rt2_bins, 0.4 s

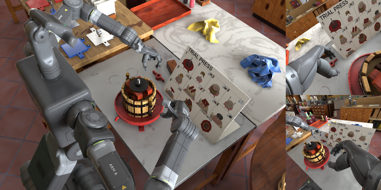R 318 -254 301, -17 65 -74, 97 26 0, 27, tips 15 26 125, 23 67 125, 6 68 125, -10 40 66, -21 39 60. L 509 91 155, -8 -25 -96, -95 30 0, 46, tips 15 -16 125, 24 -77 126, 6 -77 125, -10 -40 66, -21 -39 60. Base. Camera -122 -719 1185, 36 51 -78, 81 -58 0

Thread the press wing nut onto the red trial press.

0 128 128 128 128 128 128 183 128 128 128 128 128 128 128 128 128 128 128 128 128 128 128 167 151 88 118 132 181 134 128 128 128 128 128 128 128 128 128 128 128 128 128 128 128 128 128 128
